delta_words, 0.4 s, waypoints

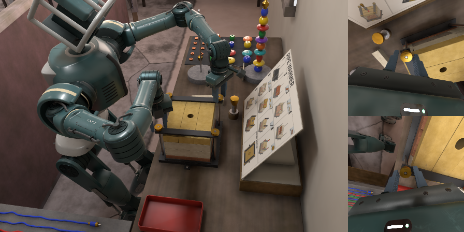R -124 795 815, 0 100 0, 95 0 32, 38. L 112 795 963, 1 100 0, -70 0 -72, 38. Base. Camera 955, -6 68 73, 100 9 0

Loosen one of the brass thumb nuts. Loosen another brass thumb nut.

R right 0 close 20 L right 0 tipaway 0 close 20 B500500500
